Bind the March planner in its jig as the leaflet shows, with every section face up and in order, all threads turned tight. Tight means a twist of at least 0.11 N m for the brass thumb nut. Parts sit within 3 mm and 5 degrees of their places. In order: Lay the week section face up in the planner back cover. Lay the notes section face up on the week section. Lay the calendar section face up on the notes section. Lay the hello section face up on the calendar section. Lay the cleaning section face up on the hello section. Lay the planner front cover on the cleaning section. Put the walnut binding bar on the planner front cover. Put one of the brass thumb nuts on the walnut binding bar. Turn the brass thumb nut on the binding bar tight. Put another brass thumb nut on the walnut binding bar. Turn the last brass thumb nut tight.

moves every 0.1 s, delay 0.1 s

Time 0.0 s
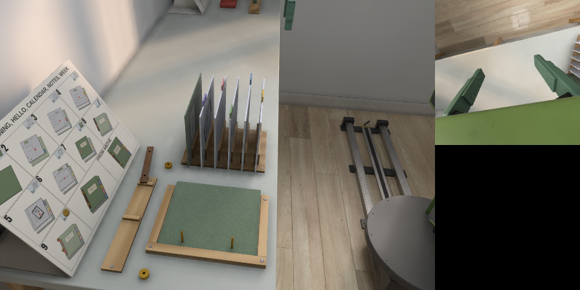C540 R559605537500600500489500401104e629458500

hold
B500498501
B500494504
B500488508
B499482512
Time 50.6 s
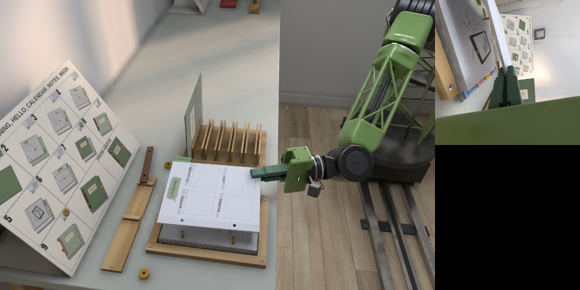C540 R517641391401502486499400492003e636582483

R501506499499501500500
hold
hold
hold
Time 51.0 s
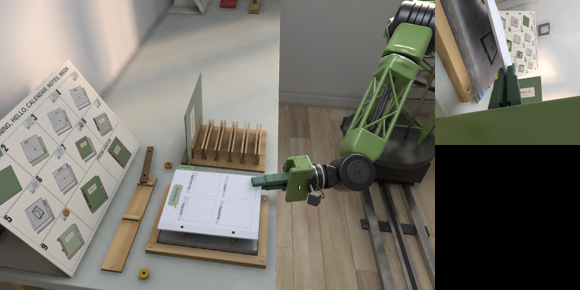C540 R517645390401504488497400495003e636588482

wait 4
R500503499
R500506499
R500509499
R500508500
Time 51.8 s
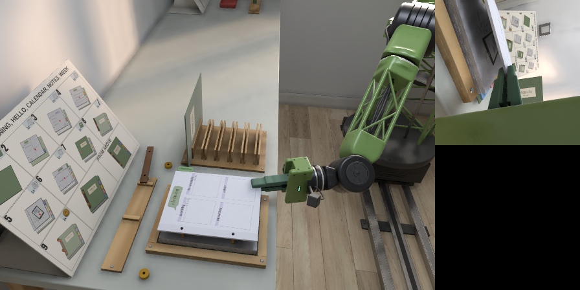C540 R517646390401504488497400495003e636589482

R500510500
R500509500
R500506500
hold
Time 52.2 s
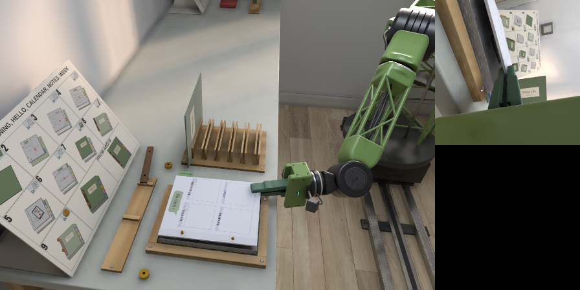C540 R517651390401504488497400495003e636592481

hold
R500500500500500500510
R500500500500500500506
hold
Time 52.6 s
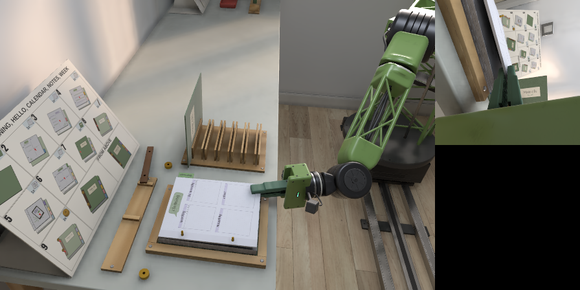C540 R517651390401504488497400495008e636593481

hold
R501500499
R510499498
R519498498501499501510
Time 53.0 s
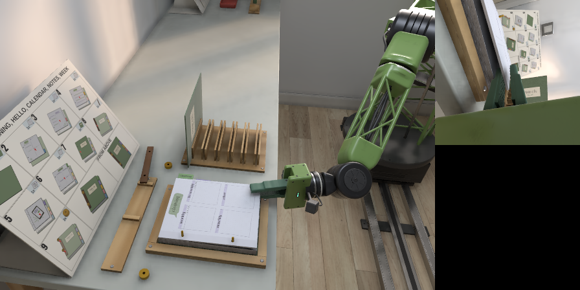C540 R517651390401504488497400495012e636593481

R521491502504494503500
R515485508509489505500
R507478513513484507500
R501476516515481509500
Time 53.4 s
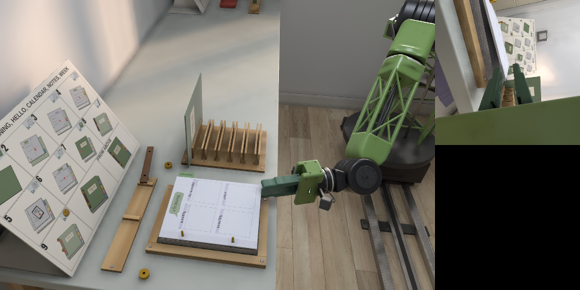C540 R524648391402500480502401488022e638580482

R497476523516480510500
R495477527516480511500
R493478534517480512500
R491481540517480512500
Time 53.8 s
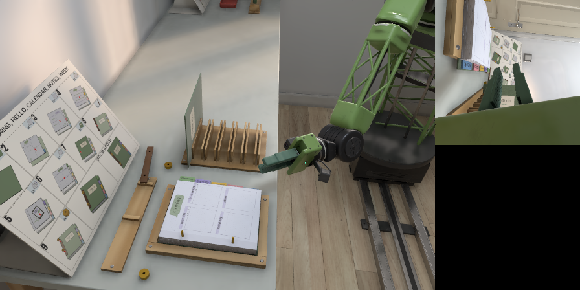C540 R524637399412494453522407470022e630559494

R490482547517481513500
R488485551517481515500
R487487555517481515500
R486487559517482515500
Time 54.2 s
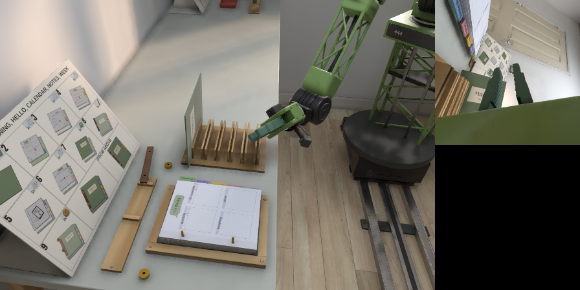C540 R521630418429493430549424458022e617544513

R486489561517483516500
R485491561516483516500
R482492559516483516500
R479492558517482516500
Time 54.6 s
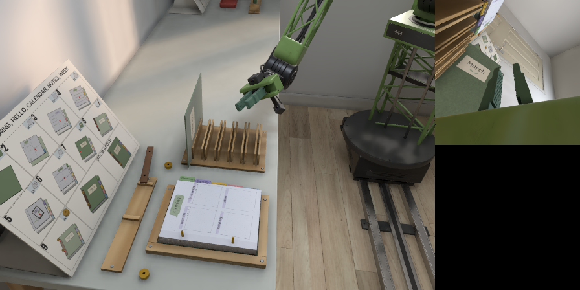C540 R515625443449499414574448457022e604533537

R474493554517482517500
R469494549517482517500
R464497538517483516500
R461498528516485515500
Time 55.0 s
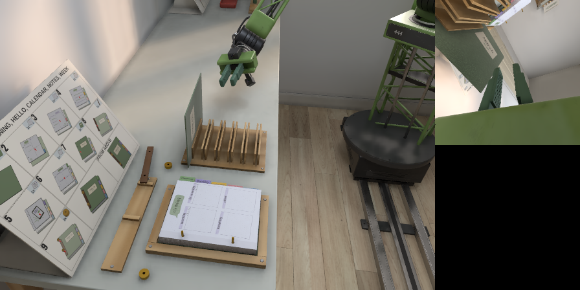C540 R505622465471511405593478470022e593529559

R465499516512488511500
R473499507508492508500
R485501501504496504500
hold
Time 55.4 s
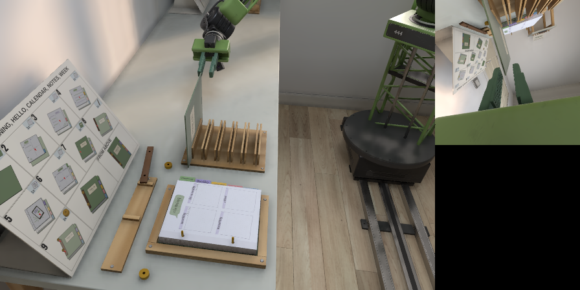C540 R491622473486525404599499485022e585536568

hold
R500500500
R500500499
R499502491
R497505482
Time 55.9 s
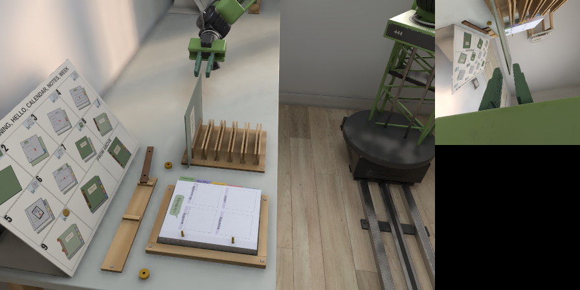C540 R489622473486526404599500486022e585537568

R497507477
R497506479500500500478
R498502487
hold
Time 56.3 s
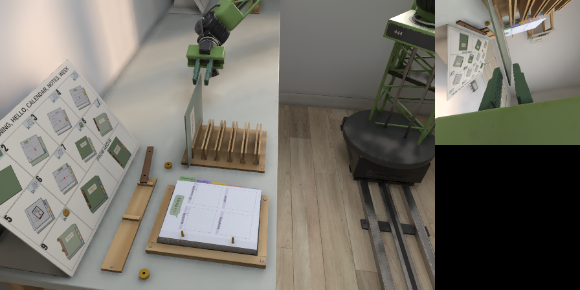C540 R488624465487526404599500486020e585542563

R500500500
hold
hold
hold
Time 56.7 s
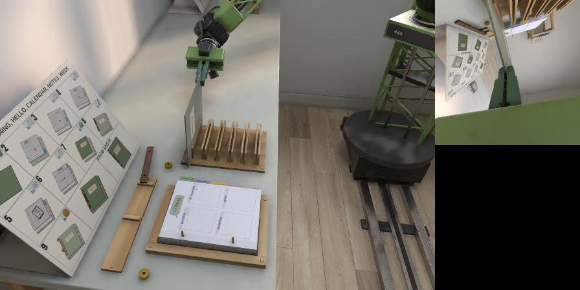C540 R488624464487526404599500486002e584543562

R500488496
R499475492
R499457488
R498447484498502499500
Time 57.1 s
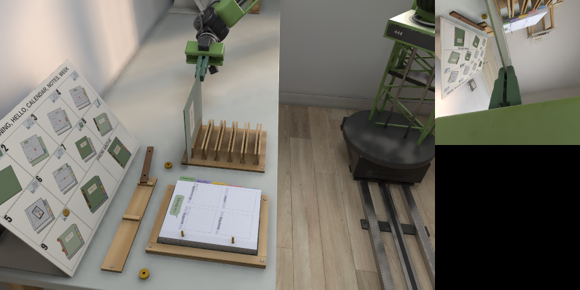C540 R488617461487526404599500486002e586541561

R499447477492508494500
R500457472485514488500
R502471470482517485500
R505480470481518485500
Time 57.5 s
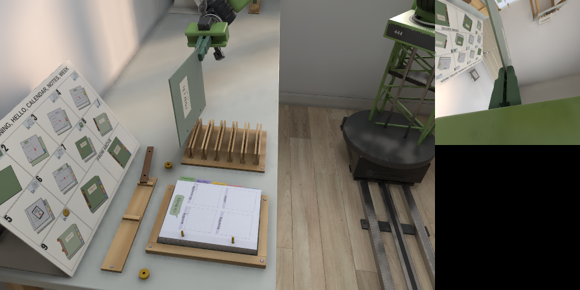C540 R488597451476515404595485474002e592532558

R507492470482518486500
R509504470483517486500
R511513470483517487500
R513517470484517488500
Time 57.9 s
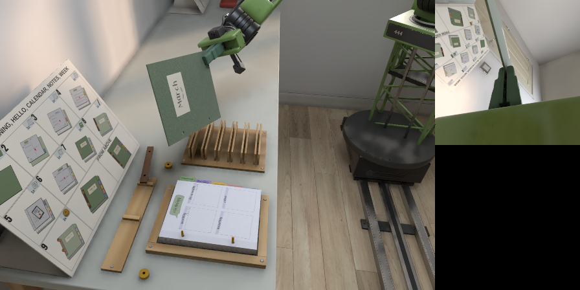C540 R491595439454498411581457459002e600529546

R514521469484517488500
R515524468484517488500
R516529467483517488500
R517531467483517487500
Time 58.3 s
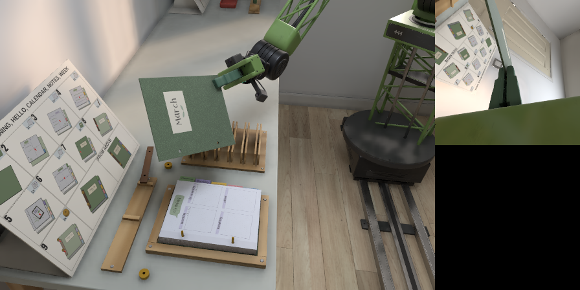C540 R497603425433489426560435455002e608535529

R518532467483518487500
R519532467483518487500
R520535467483518487500
R520536467483519487500
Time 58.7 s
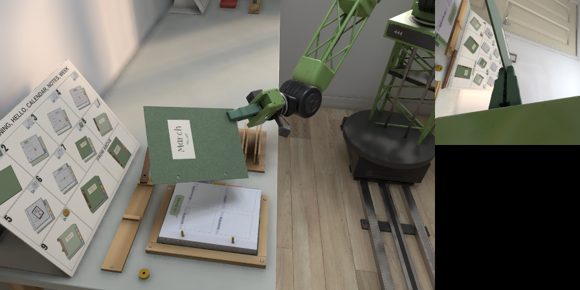C540 R504616411415488448535415462002e618547510

R520537467483519487500
R521539467483518488500
R521542467483517488500
R519541471485515489500
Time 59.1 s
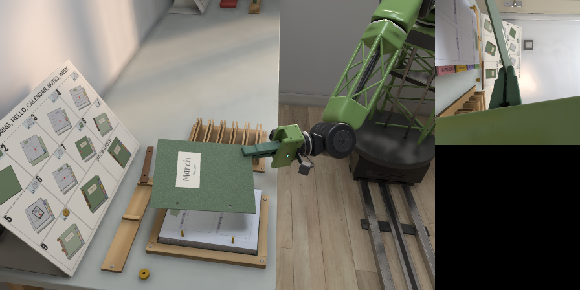C540 R512632397403496474510403479002e629566492

R514533480489511492500
R508522490494506496500
R504511496
R501503499
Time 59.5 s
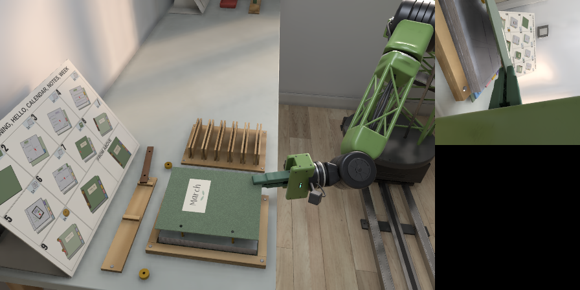C540 R518644390401504488497400492002e636585482

hold
hold
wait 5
R500504500
R500508500
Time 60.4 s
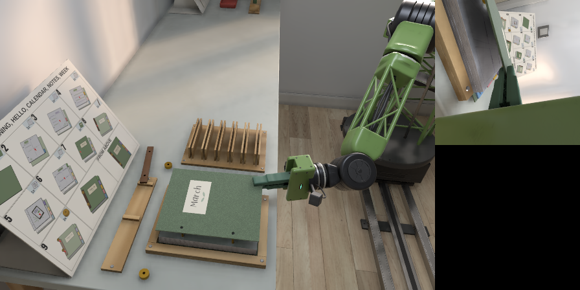C540 R518644390401504488497400492002e637586482

R500510500
R500508500
R500508500
R500508500
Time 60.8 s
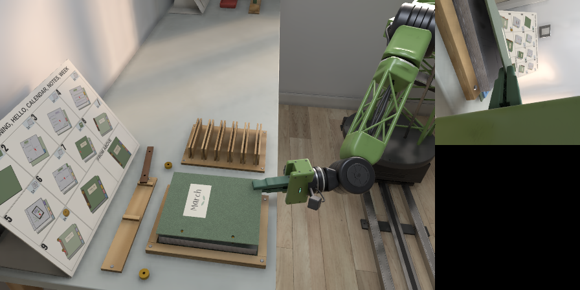C540 R518648390401504488498400492002e636589482

R500505500
hold
hold
R500500500500500500510
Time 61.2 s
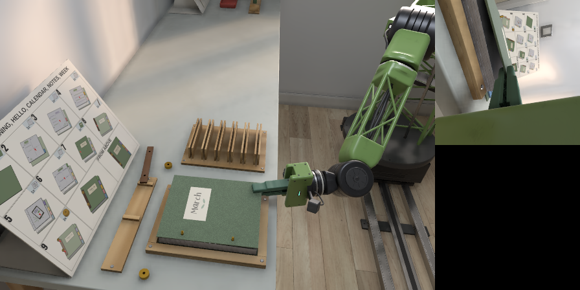C540 R518650390401504488498400491002e636591481

R500500500500500500506
hold
hold
R501500500
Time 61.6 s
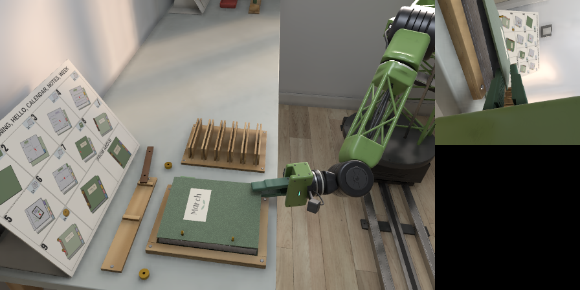C540 R518650390401504488497400491012e636591481

R510500499
R520500497500500500520
R529498498501500499500
R533497500503499498500
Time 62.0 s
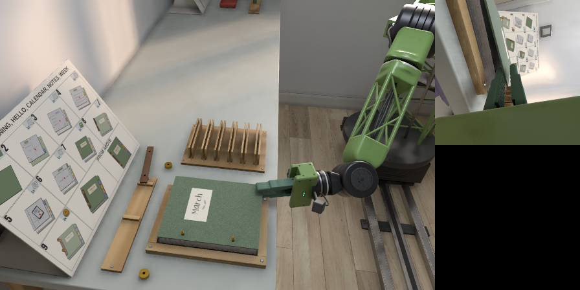C540 R522650389401503488498400492012e638588480

R532493504504494495500
R527492508504489491500
R524490512504486488500
R524496511503482484500
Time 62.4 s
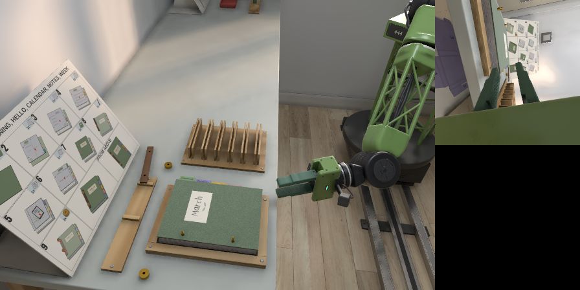C540 R535648391403511479492401486032e644569481

R524503513501478479500
R523510522502479474500
R524515533505482471500
R519516548508487471500
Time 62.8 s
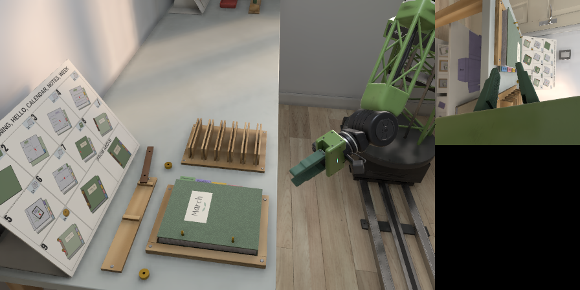C540 R545648397419537454470407478032e642542492

R513514562511492472500
R507511568512495473500
R504505568511496474500
R499499570510497474500
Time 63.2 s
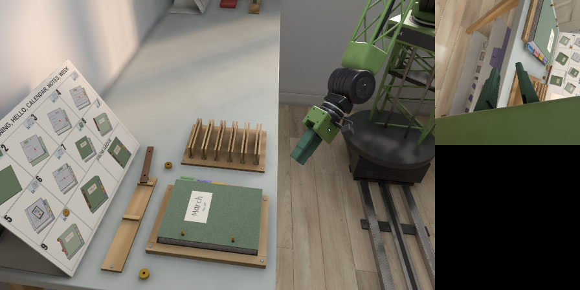C540 R552654420446570452442428461032e635524509

R495494571509498474500
R488489570507499475500
R480484567507499477500
R471485564509500480500
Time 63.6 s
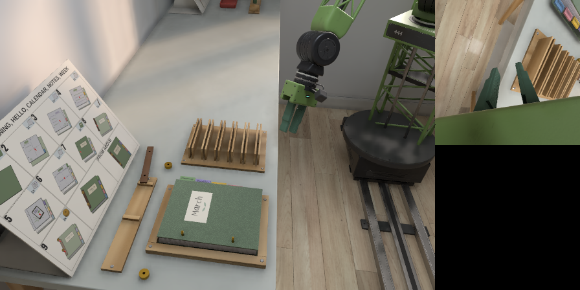C540 R550652449476589461423458452032e625513528

R463487561512502483500
R456490558515505487500
R451492555516507491500
R448494549516508495500
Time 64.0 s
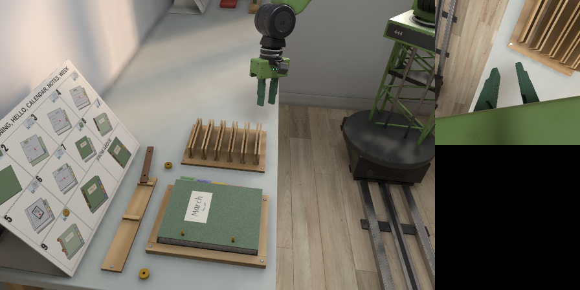C540 R536646475498597476414486451032e613514542

R448495542515507498500
R457496531512506500500
R468497520508505501500
R482499510505503501500
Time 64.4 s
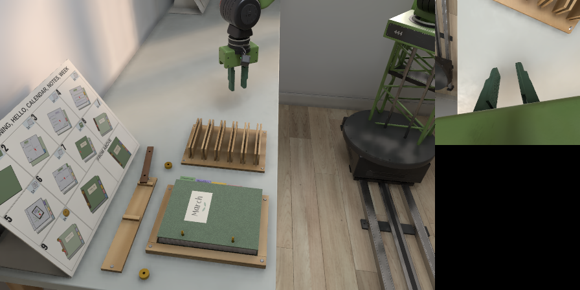C540 R516644492501600496409499458032e602525547

R493500503502501501500
R499500500
hold
hold
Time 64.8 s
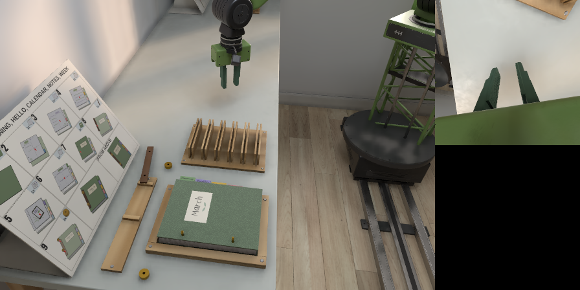C540 R511643494500600500408500461032e600528547

hold
B501502500
B504505498
B510508496
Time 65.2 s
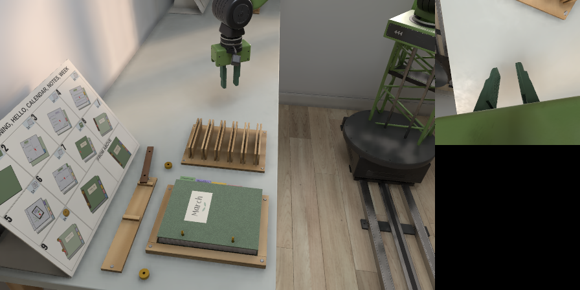C540 R511643494500600500408500461032e600528547

B515513493
B520519491
B525523490
B529527488
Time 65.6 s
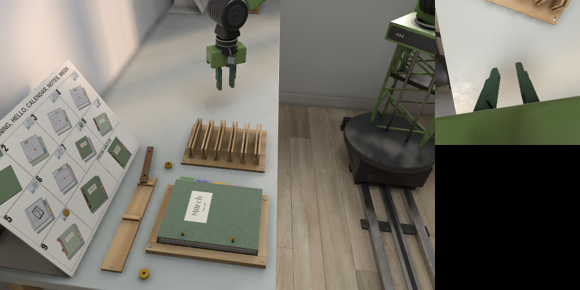C540 R506643489500600500407500463032e596528539

B532531486
B536535484
B539539482
B542543481
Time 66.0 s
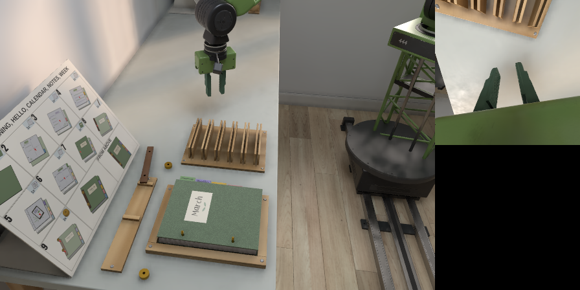C540 R498643481500600500406500467032e591528529

B544546480
B546550479
B547552478
B547554477
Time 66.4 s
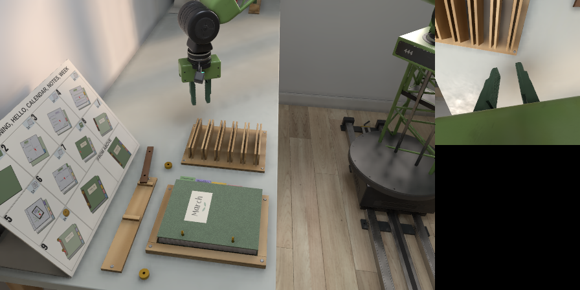C540 R487643468500600500404500473032e583528511

B547556477
B547558477
B546559477
B544558477
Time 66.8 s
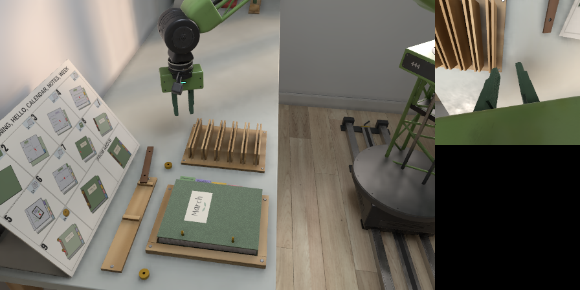C540 R476643454500600500402500479032e575528491

B542558477
B540557478
B538555479
B535553480
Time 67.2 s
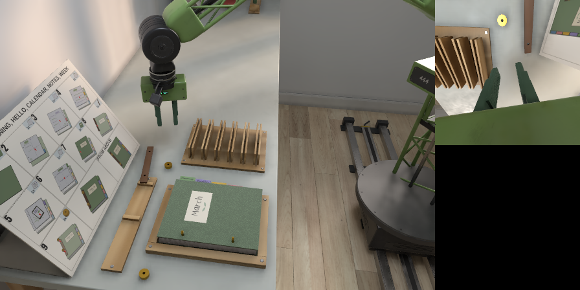C540 R466643441500600500401500486032e567528471

B532551481
B529547482
B525543484
B522539486
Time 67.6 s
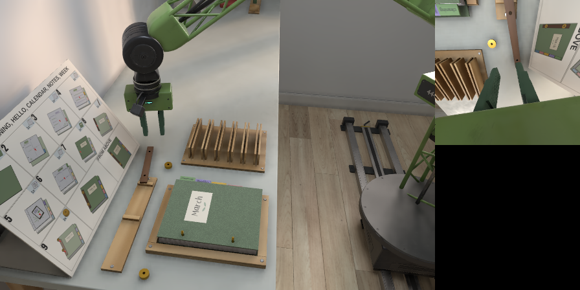C540 R459643431500600500400500491032e560528455

B519534488
B516528490
B512523491
B509517493
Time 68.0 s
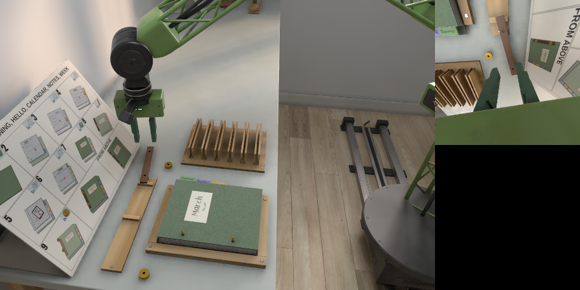C540 R455643425500600500400500495032e557528444

B506511496
B503505499
R501499500
hold
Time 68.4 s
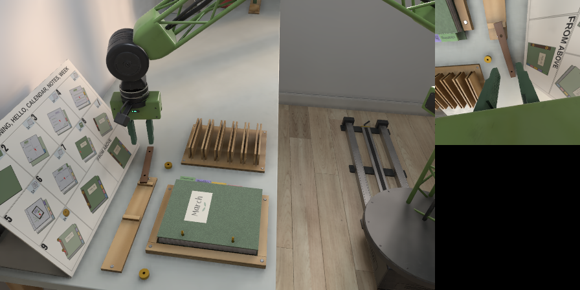C540 R453643423500600500400500496032e555528440

hold
hold
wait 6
R500500501
hold
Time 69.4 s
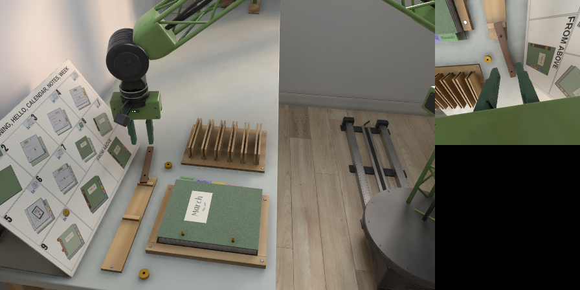C540 R454643423500600500400500496032e555528440

hold
hold
R501513498497500500500
R501527497493500500500
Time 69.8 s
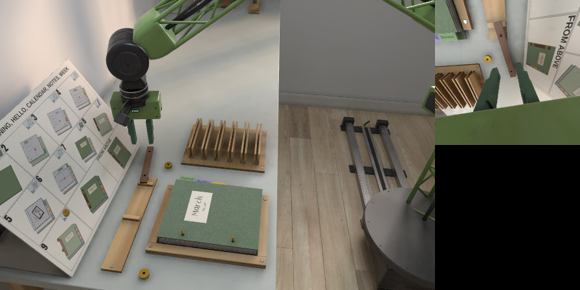C540 R454643423500600500400500496032e555528440

R500537496492500499500
R500536496494500499500
R500531496497500500500
R501525498499500500492
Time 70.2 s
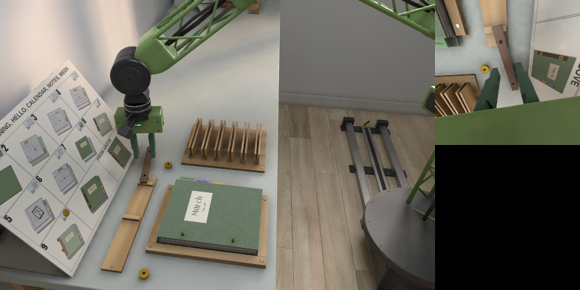C540 R454656421501600491400500496032e552534442

R500514499
R500506500499500500469
R500502500
hold
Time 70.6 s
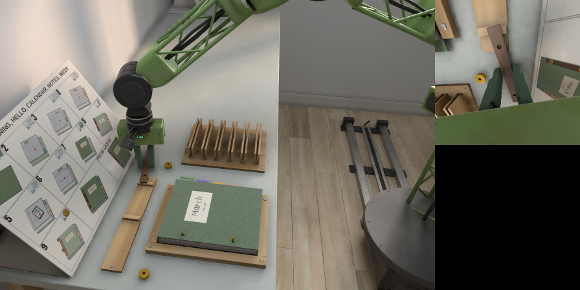C540 R454664421501599489400501496018e550539442

hold
R500489500500499501500
R501476498500497501500
R507461490501491501500
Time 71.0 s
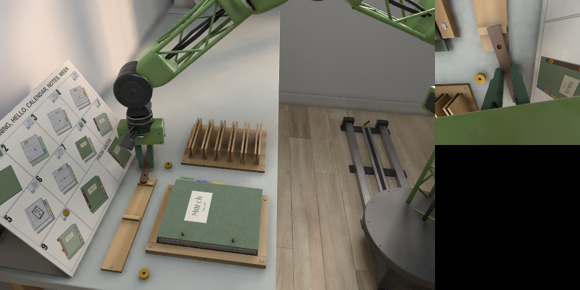C540 R454661421500599489400500495017e551535442

R513455480502484501500
R521454468502479502500
R527460460502475502500
R530469457502472502500
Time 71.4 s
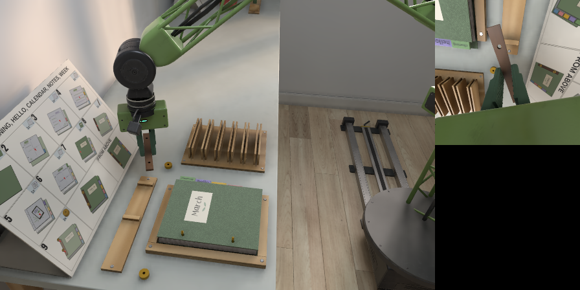C540 R459645413500600491403498475017e558524437

R530476456502471501500
R530484455502471501500
R530493454502472501500
R531502454502472501500
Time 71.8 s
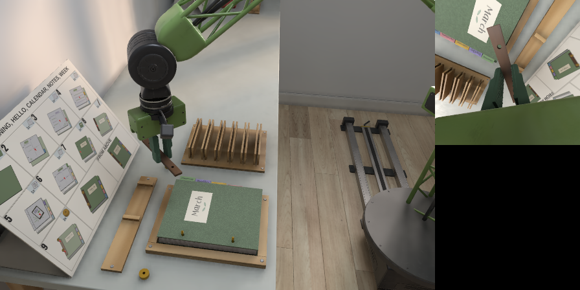C540 R472634394500600494422497437017e568513426

R531511454502471501500
R530520453502472501500
R530528453502473501500
R529531455502476500500
